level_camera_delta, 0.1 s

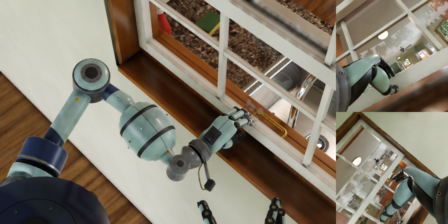R 75 819 387, 1 3 100, 100 -1 -1, 96, tips 15 -12 123, 21 106 124, 4 106 125, -13 107 122. L 143 1217 798, 64 59 50, -41 81 -42, 28, tips 15 -25 124, 21 -67 125, 4 -69 125, -13 -67 121. Camera 2415, -4 82 58, 100 5 0

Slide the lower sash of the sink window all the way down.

R502500501500500500500 L502526501497500503485t500500500i500502499m501510497r500502500
